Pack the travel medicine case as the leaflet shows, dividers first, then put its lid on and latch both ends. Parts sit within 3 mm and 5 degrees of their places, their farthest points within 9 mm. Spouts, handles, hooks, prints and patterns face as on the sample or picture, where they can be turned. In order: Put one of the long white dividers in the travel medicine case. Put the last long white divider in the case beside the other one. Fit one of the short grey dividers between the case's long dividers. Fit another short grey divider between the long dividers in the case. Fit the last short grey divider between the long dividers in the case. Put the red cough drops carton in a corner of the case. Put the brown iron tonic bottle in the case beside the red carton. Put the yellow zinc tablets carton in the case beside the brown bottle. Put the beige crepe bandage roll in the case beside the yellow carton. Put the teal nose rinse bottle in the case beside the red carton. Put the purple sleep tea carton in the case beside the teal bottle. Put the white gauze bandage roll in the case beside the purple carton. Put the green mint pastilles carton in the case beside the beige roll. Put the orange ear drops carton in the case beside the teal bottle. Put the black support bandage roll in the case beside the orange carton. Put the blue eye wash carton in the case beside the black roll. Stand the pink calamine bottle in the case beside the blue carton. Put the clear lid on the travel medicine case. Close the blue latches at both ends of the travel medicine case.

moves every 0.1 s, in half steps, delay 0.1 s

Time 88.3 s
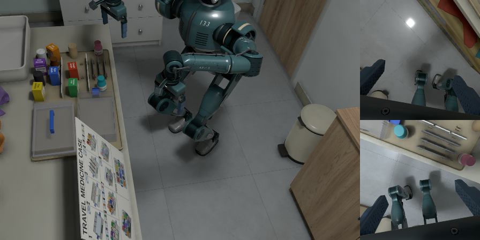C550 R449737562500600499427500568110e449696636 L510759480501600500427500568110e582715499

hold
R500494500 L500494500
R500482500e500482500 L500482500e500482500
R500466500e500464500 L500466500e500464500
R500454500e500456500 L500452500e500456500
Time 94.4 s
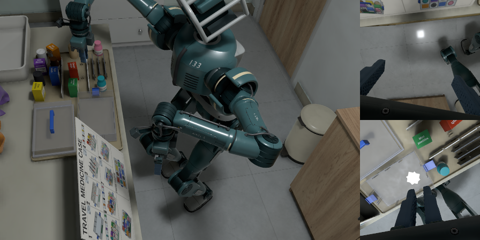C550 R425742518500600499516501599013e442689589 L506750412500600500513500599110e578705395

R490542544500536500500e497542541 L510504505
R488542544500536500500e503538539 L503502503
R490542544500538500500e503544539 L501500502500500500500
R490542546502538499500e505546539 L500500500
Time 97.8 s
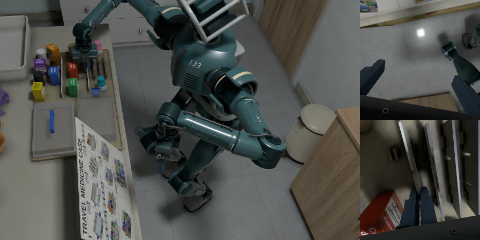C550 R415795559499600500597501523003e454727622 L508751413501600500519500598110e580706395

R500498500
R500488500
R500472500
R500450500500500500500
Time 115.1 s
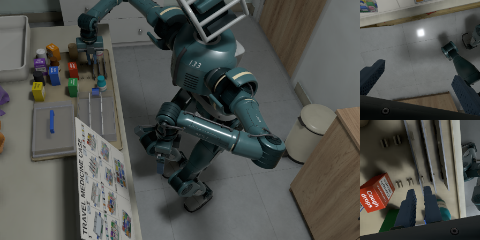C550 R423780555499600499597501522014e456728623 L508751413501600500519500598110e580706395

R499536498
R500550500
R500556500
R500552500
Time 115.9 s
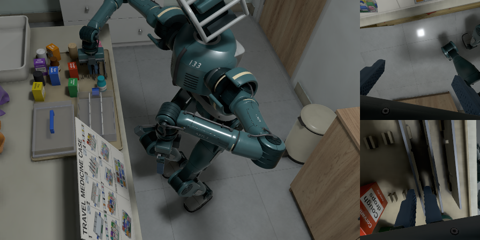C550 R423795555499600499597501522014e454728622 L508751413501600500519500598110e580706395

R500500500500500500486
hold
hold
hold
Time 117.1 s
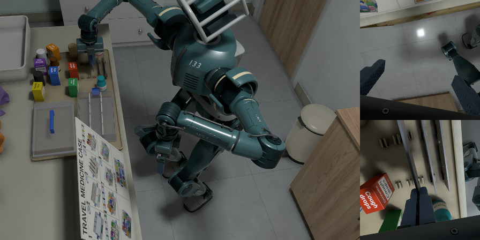C550 R423779555499600499597501522002e456728623 L508751413501600500519500598110e580706395

R500466500
R499484498
R500496500
hold
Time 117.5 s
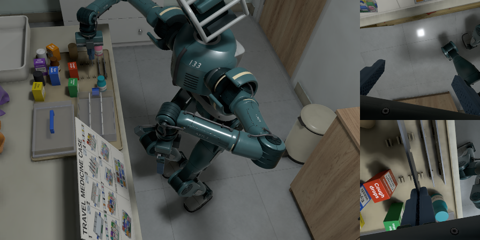C550 R423773555499600499597501522002e455727623 L508751413501600500519500598110e580706395

hold
R503502490500494500500
R507502478502488499500
R512500462502480499500
R516500450500472500500
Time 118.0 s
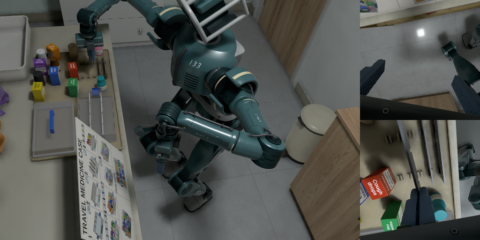C550 R424773553499600500596501526002e453726621 L508751413501600500519500598110e580706395

R518500443500466500500
R519502438500464500500
R521502438502464499500
R521500440501466502500
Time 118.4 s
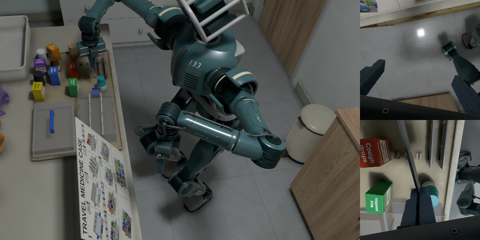C550 R427773541499600500587501549002e445722613 L508751413501600500519500598110e580706395

R521500438501466502500
R519502438500466500500e467476442
R519502438500466500500
R519500438501466502500
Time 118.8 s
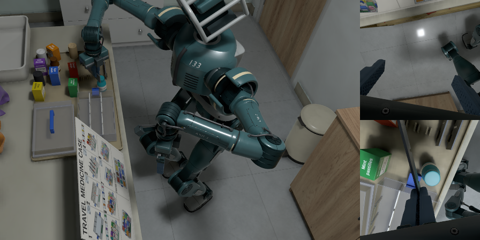C550 R432774527498600501571500570002e438718601 L508751413501600500519500598110e580706395

R521500440501466502500
R521502440500466500500
R519502438500466500500
R519500438501466502500
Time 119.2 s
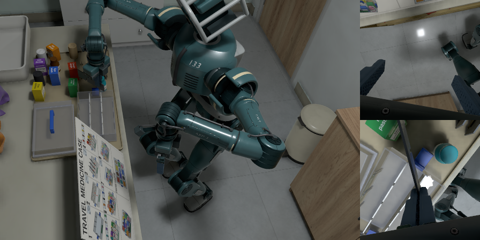C550 R437774514497600502551500586002e432715587 L508751413501600500519500598110e580706395

R521500440501466502500
R520500440498466501500
R519502438498466501500e494490434
R519502438501466502500
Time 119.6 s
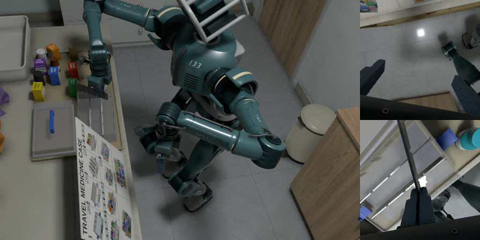C550 R441774500495600501527500596002e429714573 L508751413501600500519500598110e580706395

R520500440501466502500
R520500440498466501500
R518502441498468501500
R519502445499470503500
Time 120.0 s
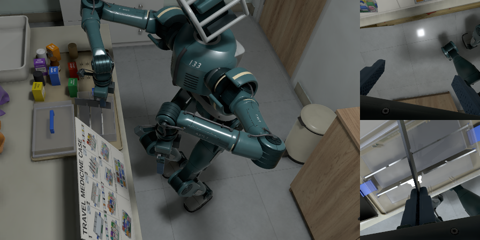C550 R445774487494600500501500600002e428713559 L508751413501600500519500598110e580706395

R513500459501476502500
R508500474500484500500
R504500488
hold
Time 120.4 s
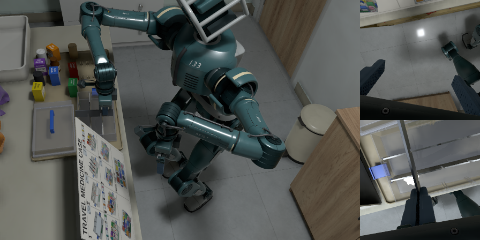C550 R448774478494600499483500598002e429713549 L508751413501600500519500598110e580706395

hold
hold
hold
R499524498
R499546498
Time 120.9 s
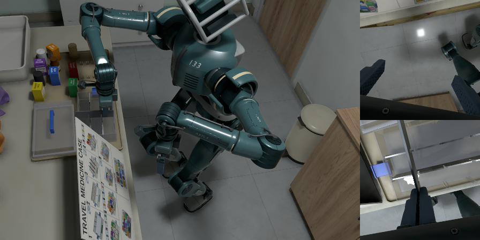C550 R449775477494600498482500598002e429713549 L508751413501600500519500598110e580706395

R500540500
R502522499
R504512501
R504510501
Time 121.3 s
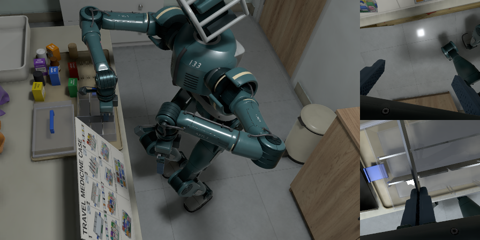C550 R449782477494600499482500598002e429717548 L508751413501600500519500598110e580706395

R502510499501500496500
R500512500502500493500
R498516501501500491500
R496520499501500491500
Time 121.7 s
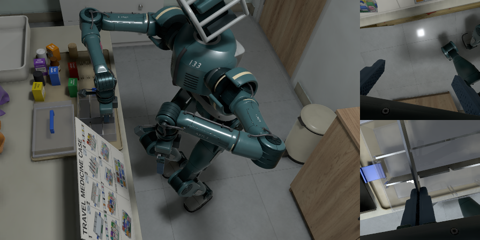C550 R449785477497600500482500598002e429719548 L508751413501600500519500598110e580706395

R497526499
R498528501e501506496
R500528500
R500524500
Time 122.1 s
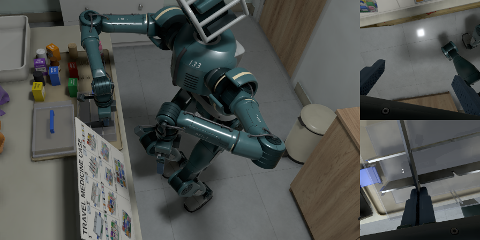C550 R448791477500600500482500598002e428721548 L508751413501600500519500598110e580706395

R500520500
R500512500
R500506500
hold
